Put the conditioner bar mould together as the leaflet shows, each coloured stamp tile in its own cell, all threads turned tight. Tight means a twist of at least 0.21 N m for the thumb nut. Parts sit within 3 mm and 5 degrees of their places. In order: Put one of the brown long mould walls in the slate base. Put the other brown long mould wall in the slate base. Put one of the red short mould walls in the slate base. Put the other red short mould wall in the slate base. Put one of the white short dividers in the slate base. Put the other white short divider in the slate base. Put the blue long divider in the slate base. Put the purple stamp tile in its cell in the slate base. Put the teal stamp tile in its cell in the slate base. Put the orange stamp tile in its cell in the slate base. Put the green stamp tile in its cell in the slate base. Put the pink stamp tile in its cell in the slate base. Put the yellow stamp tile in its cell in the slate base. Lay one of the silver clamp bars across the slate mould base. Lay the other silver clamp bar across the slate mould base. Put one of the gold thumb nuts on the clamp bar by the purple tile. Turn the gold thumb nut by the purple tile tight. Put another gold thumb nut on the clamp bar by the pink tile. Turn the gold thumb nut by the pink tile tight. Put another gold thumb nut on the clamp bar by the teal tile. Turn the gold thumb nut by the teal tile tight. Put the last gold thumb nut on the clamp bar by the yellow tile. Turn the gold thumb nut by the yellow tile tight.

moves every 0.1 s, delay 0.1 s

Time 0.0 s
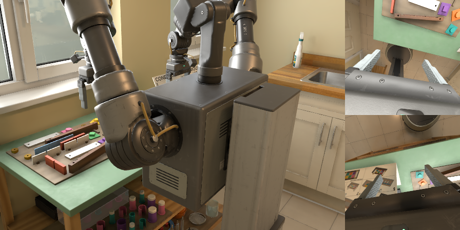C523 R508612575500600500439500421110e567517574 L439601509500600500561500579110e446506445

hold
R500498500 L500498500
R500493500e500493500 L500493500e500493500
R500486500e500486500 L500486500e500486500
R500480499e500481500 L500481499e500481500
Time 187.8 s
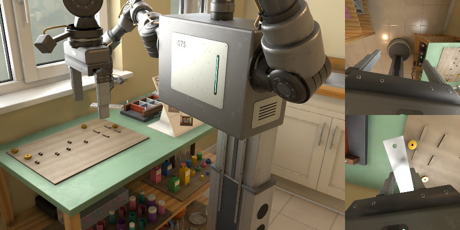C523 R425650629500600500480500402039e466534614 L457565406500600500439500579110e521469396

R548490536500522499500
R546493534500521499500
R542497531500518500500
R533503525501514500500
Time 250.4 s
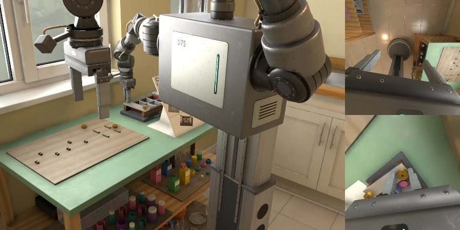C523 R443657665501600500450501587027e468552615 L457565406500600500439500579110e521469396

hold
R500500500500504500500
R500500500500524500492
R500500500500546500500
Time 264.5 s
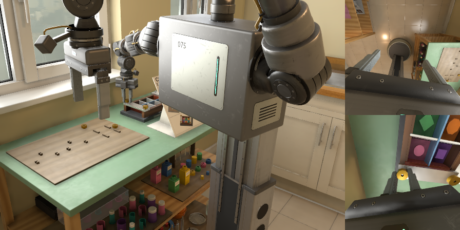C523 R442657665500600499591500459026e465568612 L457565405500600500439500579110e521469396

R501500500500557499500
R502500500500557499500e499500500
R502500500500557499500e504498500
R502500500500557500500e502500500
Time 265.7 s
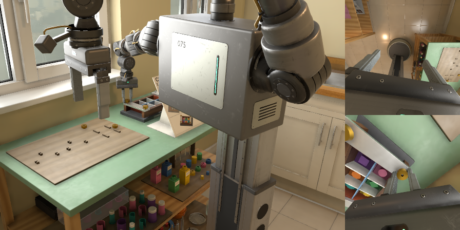C523 R443658665500600500401500486026e464568612 L457565406500600500439500579110e521469396

hold
hold
R501500498500499500510
R501500498499499500509
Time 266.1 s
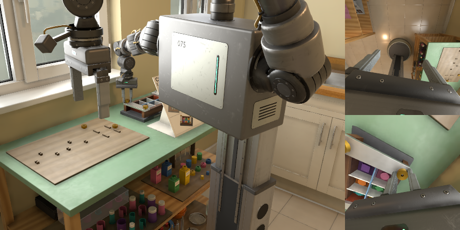C523 R443658665500600500400500497026e466568612 L457565406500600500439500579110e521469396

hold
R499499500500500500500
R500500500500496500500
R500500500500475500500e499500500
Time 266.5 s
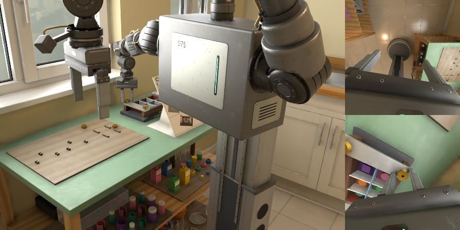C523 R443658665500600499400500496035e464568612 L457565405500600500439500579110e521469396

R501499500500454500500e499500500
R500499500500444500500e499500500
R500500500500442500500e500500499
R500500500500441500500e499500500
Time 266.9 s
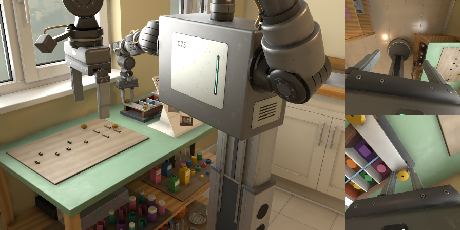C523 R443658665500600499418500442035e464568612 L457565406500600500439500579110e521469396

R500499500500442500500e501500500
R500499500500442500500e500500500
R501500500500442500500e500501500
R501500500500442500500e500500500
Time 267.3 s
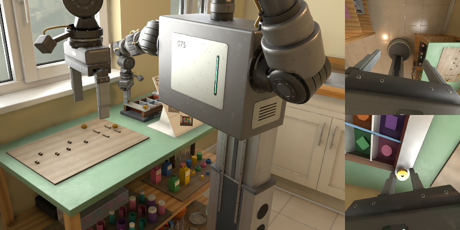C523 R443657665500600500494500400035e464568612 L457565406500600500439500579110e521469396

R500500499499442500500e500499499
R499500500500442500500e501499501
R500500500500443501500
R501499500500442500500
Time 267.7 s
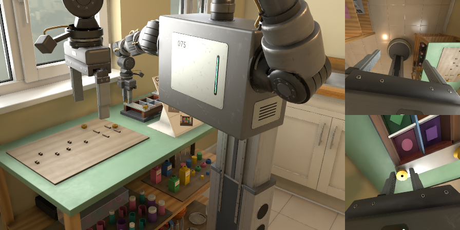C523 R443658665501600500574499432035e464568612 L457565405500600500439500579110e521469396

R501499500500442500500
R500500500500442500500
R500500500500443500500
R500500500499442500500
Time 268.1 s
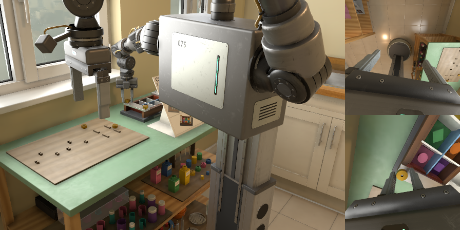C523 R443658665501600500599499514035e468563614 L457565406500600500439500579110e521469396

R500500500499443501500e502488501
R500499500500442501500
R500499500500442501500
R500500500500443500500
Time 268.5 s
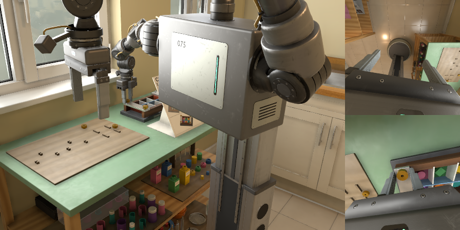C523 R443658665501600500551500586035e469557615 L457565406500600500439500579110e521469396

R500500500500442500500
R500499499500442500500
R500499500500442501500
R500500500499443501500
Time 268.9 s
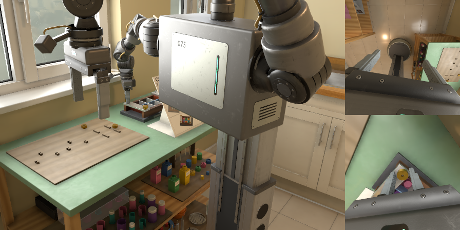C523 R443657665501600500466500594035e467552615 L457565405500600500439500579110e521469396

R501500500500447500485
R501500500500467500500
R500500500500488500500
hold
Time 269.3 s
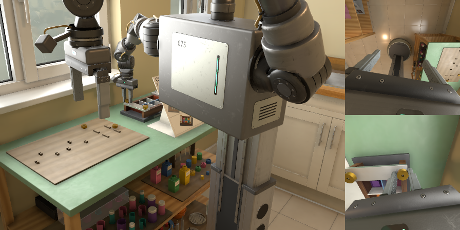C523 R443658665500600500412500548027e468553615 L457565406500600500439500579110e521469396

R500500499500504500500
R500500499500524500492e503509501
R500500499500545500500
R500500500500555500500
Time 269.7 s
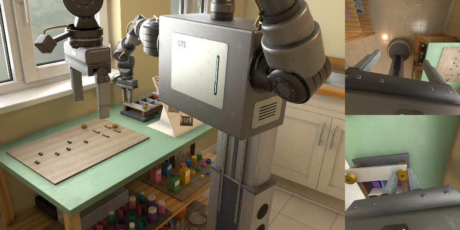C523 R443658665500600500420500560026e468554615 L457565406500600500439500579110e521469396

R500500500500557500500
R500500500500557500500e499517497
R500500500500556500500
R500500500500556500500
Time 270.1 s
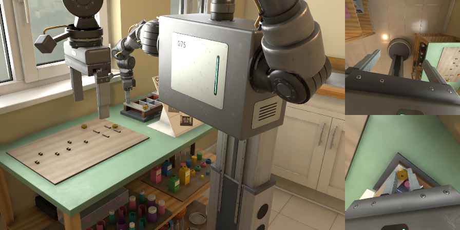C523 R443658665500600500491500600026e469561615 L457565405500600500439500579110e521469396

R500500500501556500500
R500500500501557500500
R500500500500556500500e489512495
R500500500500556500500
